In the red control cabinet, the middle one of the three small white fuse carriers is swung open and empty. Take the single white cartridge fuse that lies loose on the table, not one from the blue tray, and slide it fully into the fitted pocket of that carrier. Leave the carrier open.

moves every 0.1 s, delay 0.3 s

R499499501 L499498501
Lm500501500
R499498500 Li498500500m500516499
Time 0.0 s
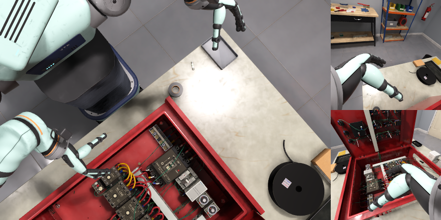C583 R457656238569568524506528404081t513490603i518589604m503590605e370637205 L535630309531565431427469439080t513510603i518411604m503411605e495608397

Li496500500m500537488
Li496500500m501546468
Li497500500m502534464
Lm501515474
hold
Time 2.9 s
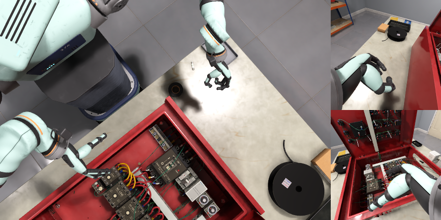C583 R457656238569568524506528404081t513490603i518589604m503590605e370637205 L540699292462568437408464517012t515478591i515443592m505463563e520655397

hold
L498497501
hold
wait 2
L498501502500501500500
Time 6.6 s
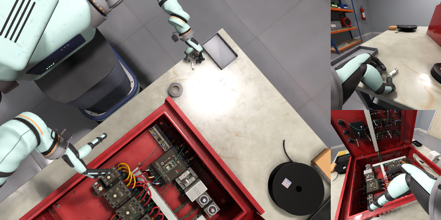C583 R457656238569568524506528404081t513490603i518589604m503590605e370637205 L529755333487572432402500519013t515479591i514443591m505463563e467699421

hold
Lt500497500i500502500
Lt500495500i500505500
hold
Li501505500
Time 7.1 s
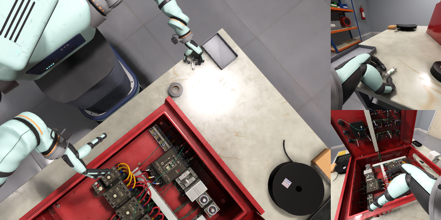C583 R457656238569568524506528404081t513490603i518589604m503590605e370637205 L529756332487572432402500519012t515478590i514443591m505463563e467700420

Lt500498500i501505500
Li501505500
Lt499498500i500505500
Lt500497500i500503500
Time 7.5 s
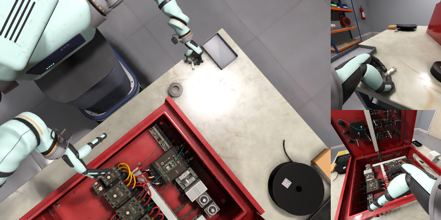C583 R457656238569568524506528404081t513490603i518589604m503590605e370637205 L529756332487572432402500519005t515474591i515449592m505463563e467700420

Lt500500499i500501499m500500499
Lt500499498i501502498m500500497
hold
Lt500497499i500503499m500500497
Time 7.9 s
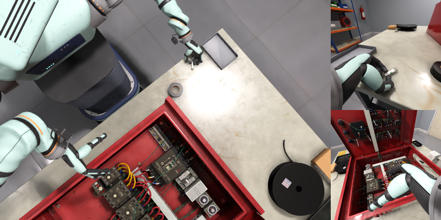C583 R457656238569568524506528404081t513490603i518589604m503590605e370637205 L529756332487572432402500519003t515473590i515452592m505463562e467700420

Lm500500497
Lt500498500
hold
hold
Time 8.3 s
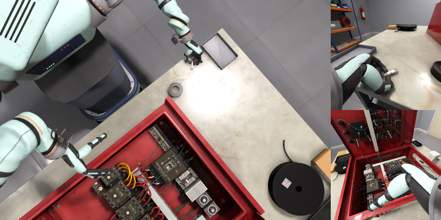C583 R457656238569568524506528404081t513490603i518589604m503590605e370637205 L529756332487572432402500519002t515473590i516453591m505463559e467700420

L500491496500501500500
L502481490500502499500
L505473482502503497500
L507467474504504496500
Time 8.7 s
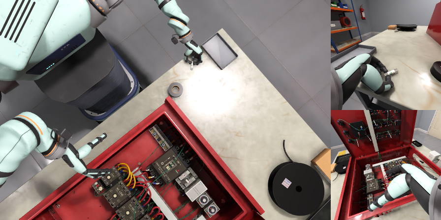C583 R457656238569568524506528404081t513490603i518589604m503590605e370637205 L529755331486572432402500520002t515473590i516453591m505463558e468700420

L508462468505505495500
L509460464506505494500
L510459462506505494500
L510459462505505494500t501497499
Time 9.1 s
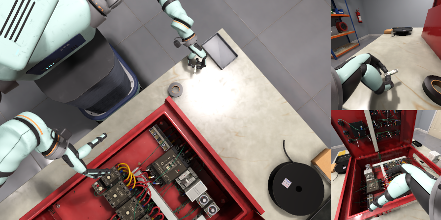C583 R457656238569568524506528404081t513490603i518589604m503590605e370637205 L532741321486576437404504526002t515473590i516453591m505463558e476702417

L510460463505506494500i501503499m500500499e549490472
L509460463506506494500t501496499m500500498e549485468
L509459463506505494500i501504498e549479465
L509459462506505494500m500499498e547475461
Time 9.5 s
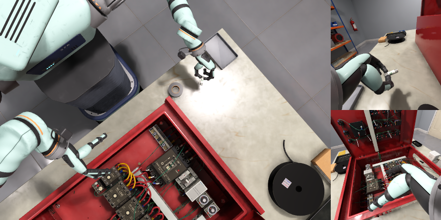C583 R457656238569568524506528404081t513490603i518589604m503590605e370637205 L537724304489583445407510534001t515472590i516453592m505463557e496699407

L508461461506506494500i500505498e542474459
L507462460506506493500e537474456
L503465457506506492500e531477450
L499470453506507491500
